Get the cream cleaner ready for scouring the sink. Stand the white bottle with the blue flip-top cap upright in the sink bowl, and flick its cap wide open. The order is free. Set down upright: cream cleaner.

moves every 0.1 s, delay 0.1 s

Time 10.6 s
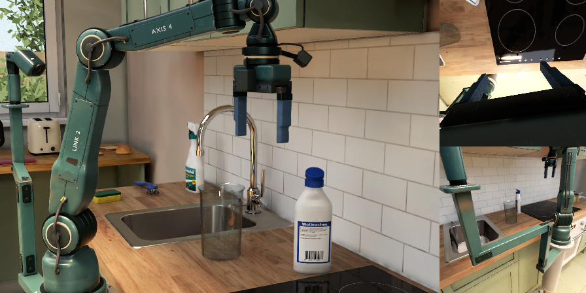C509 R518529483500600500556500417110

hold
R500504504500502499500
R500510510500504497500
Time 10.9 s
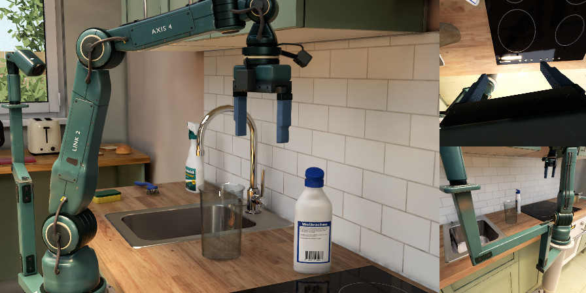C509 R518529483500600500555500417110

R501512514500505497500
R501510513500504497500
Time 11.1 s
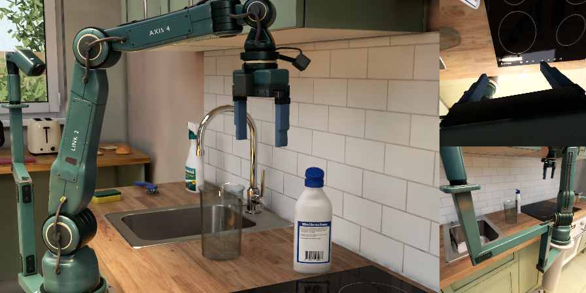C509 R518532486502600500553499415110

R501507509500503498500
R500503505
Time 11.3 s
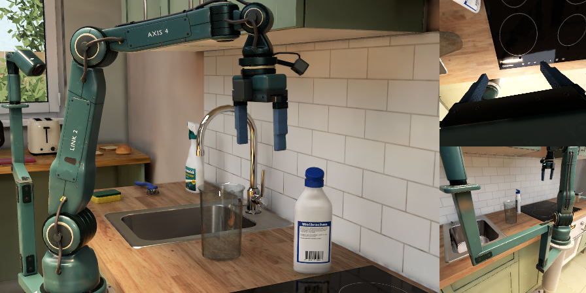C509 R518534489504600499550497413110

R500501502
R500500501
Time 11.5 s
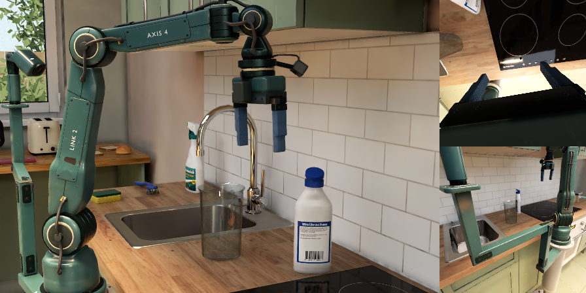C509 R518534489505600499549497413110

hold
hold
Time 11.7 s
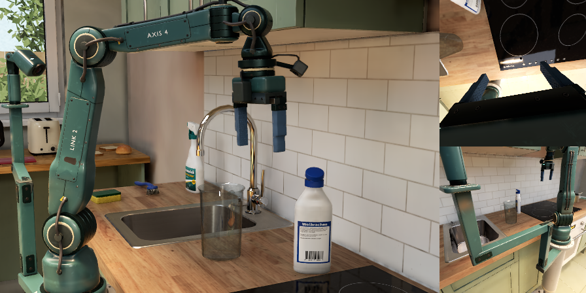C509 R518534489505600499549497413110

hold
R500504505500501499500
R499507509499503499500
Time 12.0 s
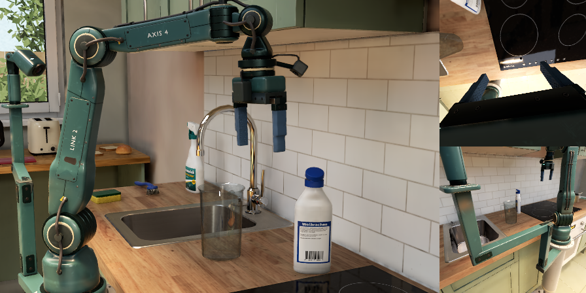C509 R518535490505600499549497413110

R499511515498506498500
R500518523498509495500
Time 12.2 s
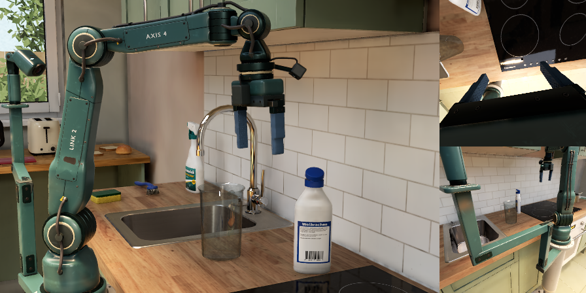C509 R518536492506600498547496412110

R502523532498512492500
R506524538500514490500
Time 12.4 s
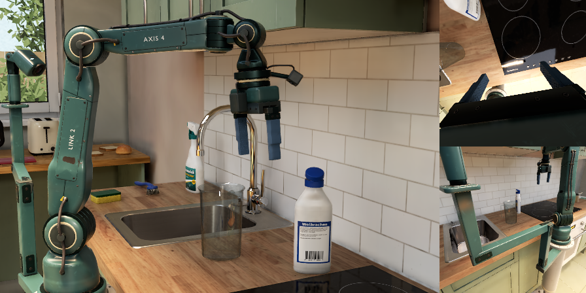C509 R518541497510599496540492409110

R512523540501515490500
R518520542502515490500
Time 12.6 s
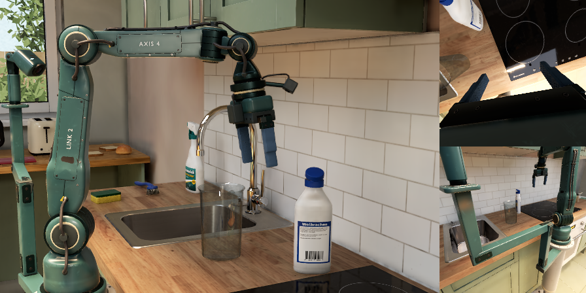C509 R519546506517598494529490405110

R523517543503514489500
R526513544504512489500
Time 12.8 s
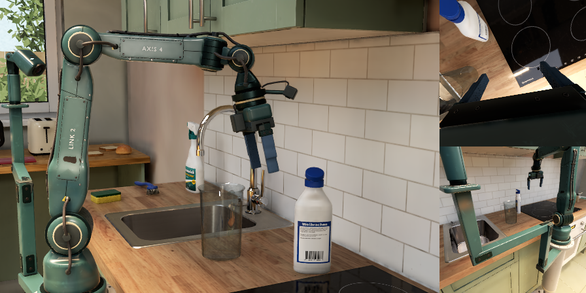C509 R524550515523597493518489402110

R527510544505510490500
R527508543505509492500
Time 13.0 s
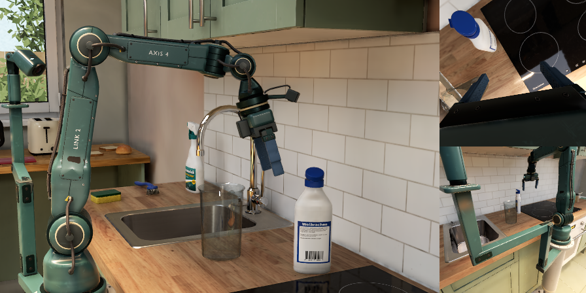C509 R529553524530595494509491401110

R525506539505508493500
R521504533505506494500
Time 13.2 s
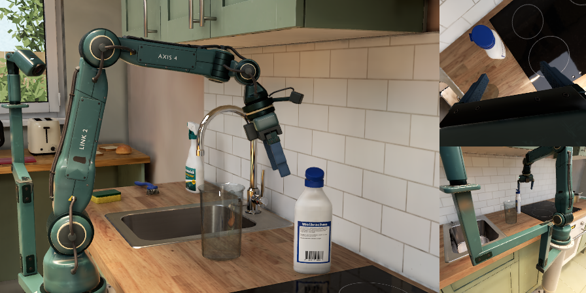C509 R535554533535594495502494400110

R516503526504504495500
R511502520503503497500
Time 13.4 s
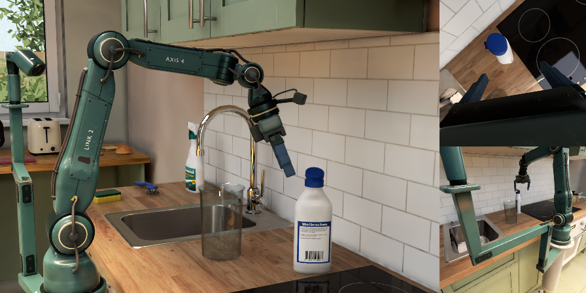C509 R539555539538592496497497400110

R507502512502502498500
hold
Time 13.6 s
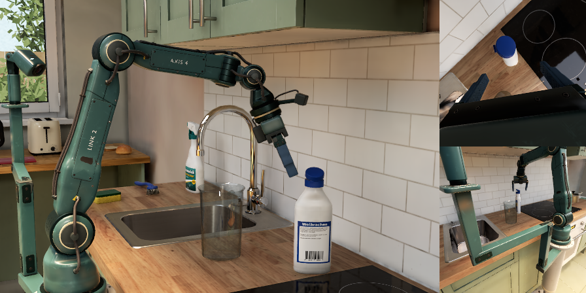C509 R541555543540592497495499400110

R501500501
hold
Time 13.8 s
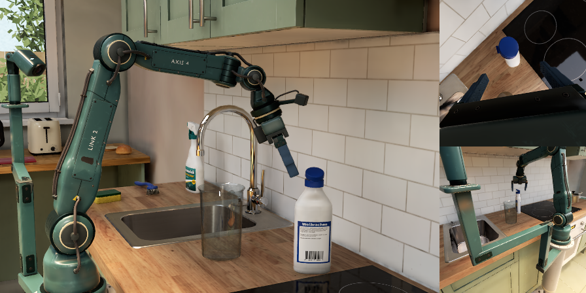C509 R541555544541591498495500400110

hold
R503506500
R507513500500500500462
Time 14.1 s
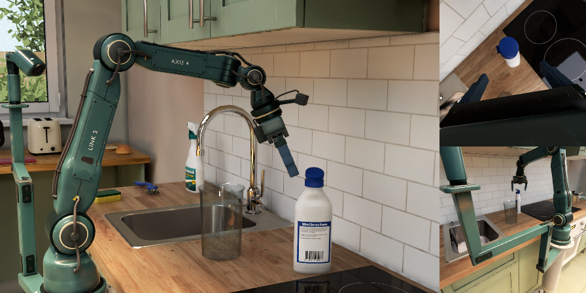C509 R541556544541591498495500400110

R512521500
R515524500
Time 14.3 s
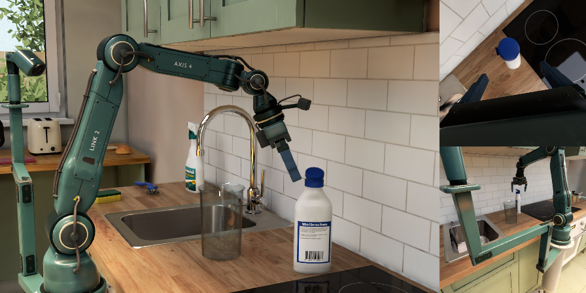C509 R543559544541591498495500400110

R516528501
R515527500
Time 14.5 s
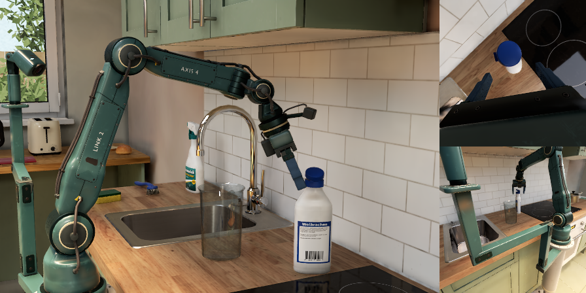C509 R546564544540591498495500400082

R513524500
R511520500
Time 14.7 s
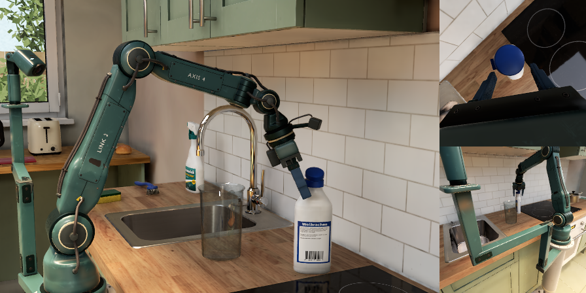C509 R550570544540591497495499400072

R508514500
R505509500
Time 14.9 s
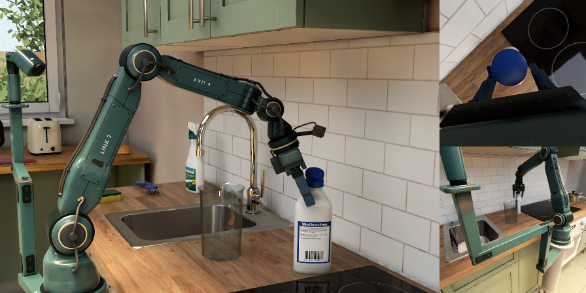C509 R552574544540591497495499400072

R502504500
hold
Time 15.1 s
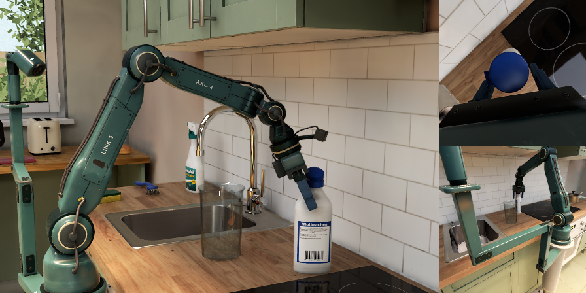C509 R553576544541591498495500400072

hold
R500500500500500500473
hold
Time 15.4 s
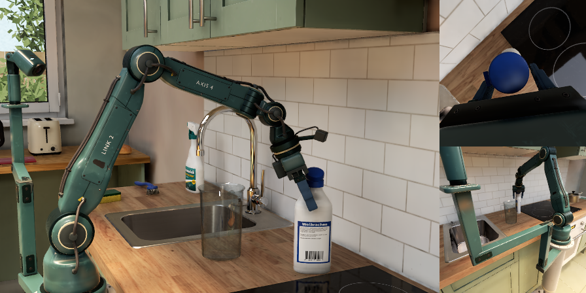C509 R553576544541591498495500400072

hold
hold
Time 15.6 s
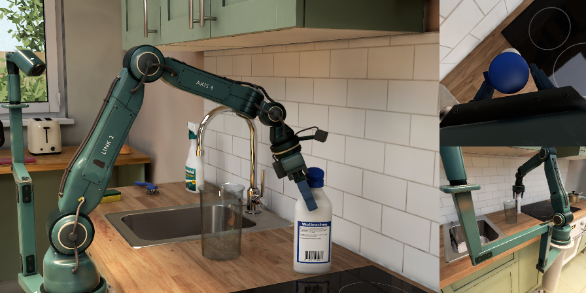C509 R553576544541591498495500400059

hold
R500500500500500500495
R500500500500500500494
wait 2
R499493503
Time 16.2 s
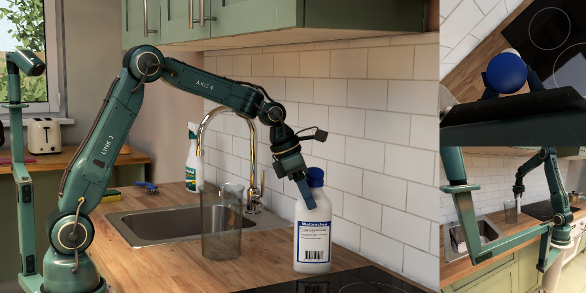C509 R553576544541591498495500400048

R498486508
R496479519500498499500
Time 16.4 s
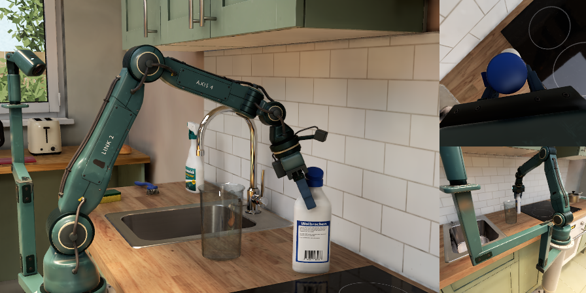C509 R552575545540592497495499400048

R492477530500495499500
R487477541501491499500
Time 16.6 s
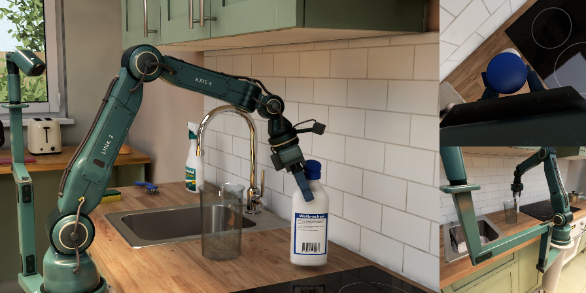C509 R551571549540592498497499400048

R484481548501488499500
R482487551500486499500
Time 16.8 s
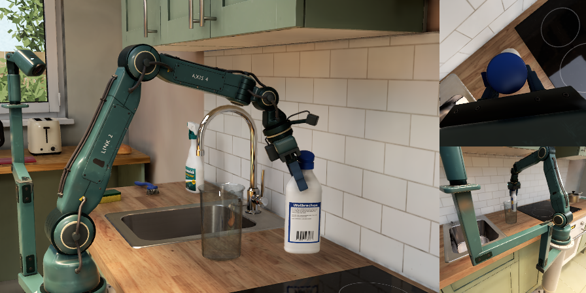C509 R548567558540592501504500400048

R480491552500484499500
R477494551500482499500
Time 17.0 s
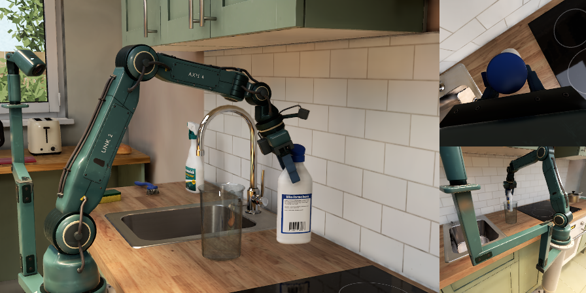C509 R544565569540592505515499401048

R476494551501480499500
R474495549501479500500
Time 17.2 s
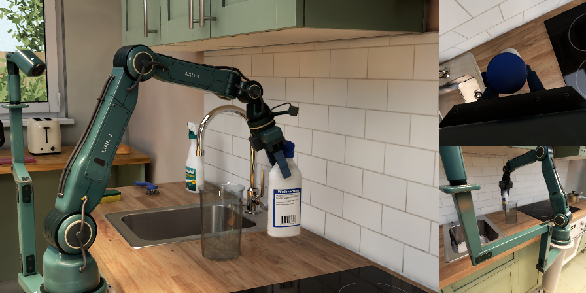C509 R539564580539592511528499404048

R471496548500478500500
R468497545500478500500
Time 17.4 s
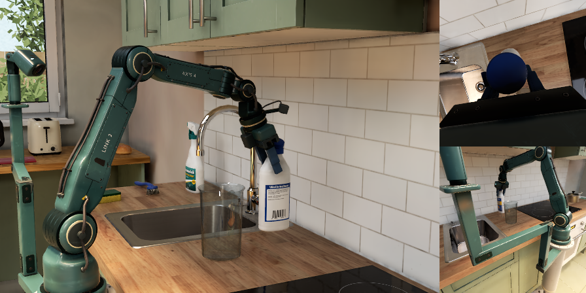C509 R533564590536592517543500410048

R465497544500477499500
R463497540501477499500
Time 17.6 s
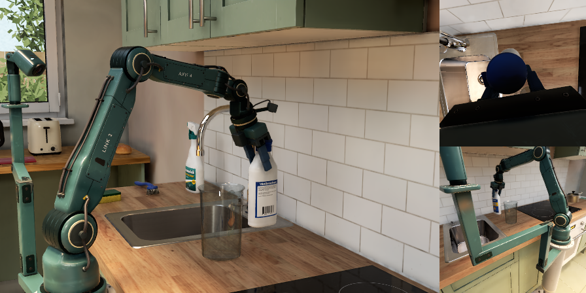C509 R526564600533592523557500418048

R459498538501477500500
R457499534500478500500
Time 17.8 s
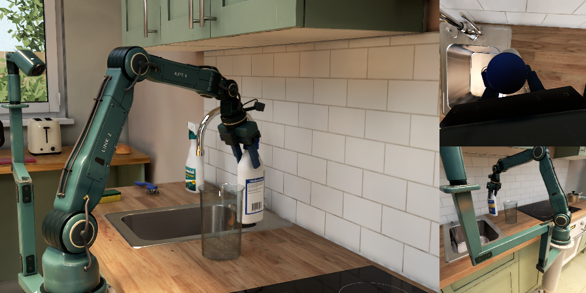C509 R518564608528591529570500429048

R454501532500478499500
R452503528501478499500
